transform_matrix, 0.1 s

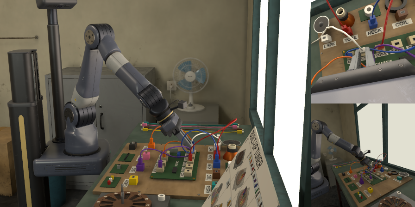R 495 -318 853, 60 -11 -79, -18 -98 -1, 15. Base. Camera 334 -1702 1317, 3 98 -22, 100 -4 -2
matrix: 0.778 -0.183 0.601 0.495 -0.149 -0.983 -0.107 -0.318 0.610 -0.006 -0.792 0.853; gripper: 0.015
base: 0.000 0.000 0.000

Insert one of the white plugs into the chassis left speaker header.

matrix: 0.774 -0.183 0.606 0.496 -0.149 -0.983 -0.107 -0.318 0.615 -0.008 -0.788 0.849; gripper: 0.000
